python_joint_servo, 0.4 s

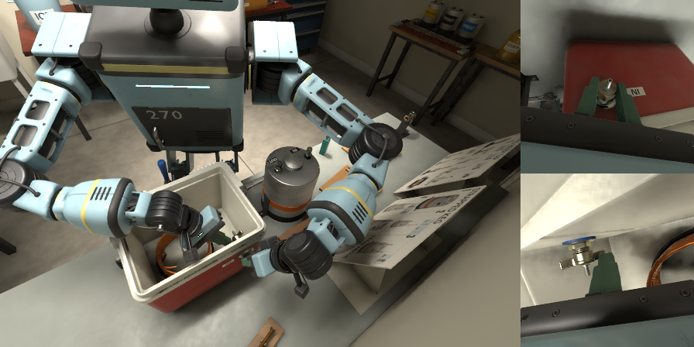R joints 92 16 -95 102 73 -46 64, 394 120 883, -1 62 -79, 39 -72 -57, 0. L joints 93 48 -88 93 114 -74 -118, 453 184 899, -30 -50 -81, 48 -81 33, 25. Torso joints 457. Base. Camera 709 156 1542, -64 8 -76, 6 100 6
right.servo_j([1.601, 0.272, -1.659, 1.775, 1.268, -0.801, 1.119])
right.gripper.move(0.000)
left.servo_j([1.631, 0.845, -1.530, 1.615, 1.994, -1.287, -2.064])
left.gripper.move(0.025)
torso.move(0.457)
base.move(0.000, 0.000, 0.000)

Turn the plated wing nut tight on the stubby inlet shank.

right.servo_j([1.646, 0.286, -1.648, 1.804, 1.279, -0.857, 1.133])
left.servo_j([1.631, 0.845, -1.529, 1.620, 1.996, -1.285, -2.063])
left.gripper.move(0.000)
